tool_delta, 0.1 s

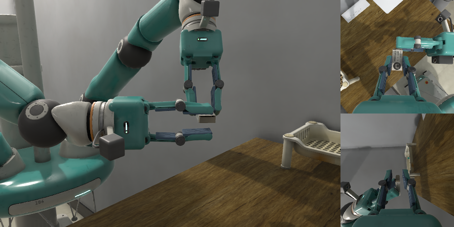R 47 119 417, 100 0 3, 0 100 0, 26. L 56 105 466, 2 82 -57, -100 0 -3, 26. Camera 260, 0 25 97, 100 0 0

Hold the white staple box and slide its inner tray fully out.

R500500500499500500482 L500500500500500500496
